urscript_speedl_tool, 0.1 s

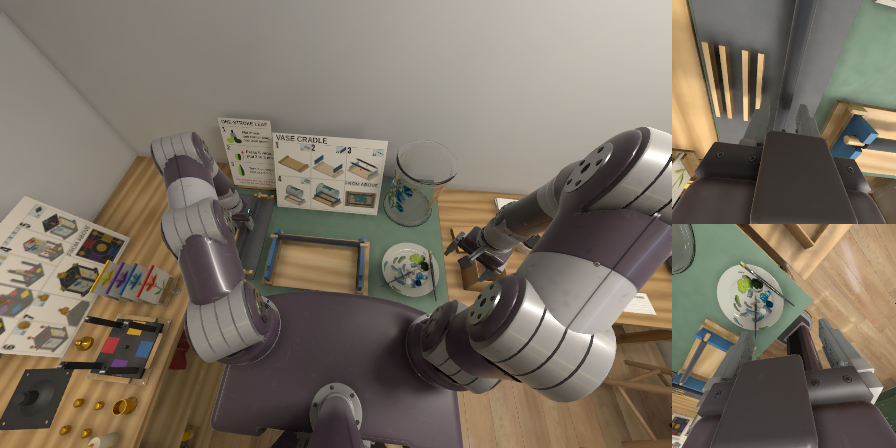R 353 646 247, 0 100 0, 70 0 -71, 94. L -345 831 470, 0 100 0, 99 0 -11, 39. Base. Head 6 60. Camera 898, 0 87 50, 100 0 0

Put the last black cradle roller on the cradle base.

speedl(in_tool([0.000, 0.000, 0.000, 0.00, 0.00, 0.00]), a=5) # right
rq_move(0) # right
speedl(in_tool([0.001, 0.004, 0.087, 0.00, 0.00, 0.00]), a=5) # left
rq_move(150) # left
set_base([0.000, 0.000, 0.00])
set_head([0.00, 0.00])
